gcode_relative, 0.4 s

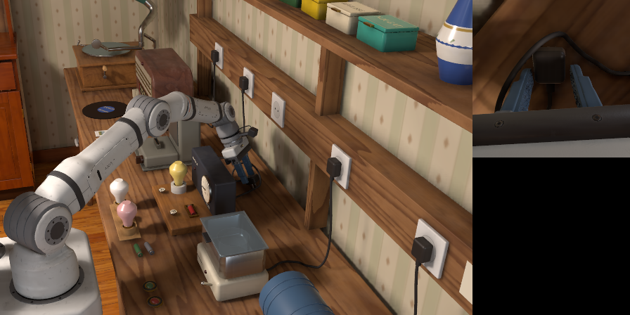R 706 397 837, 32 -29 -90, -68 -74 -1, 44. Camera 102 -1131 1730, 31 84 -45, 94 -33 3

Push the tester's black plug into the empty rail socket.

G91 G1 X6.4 Y-6.4 Z-4.5 A-1.0 B-1.3 C0.0 S43.9
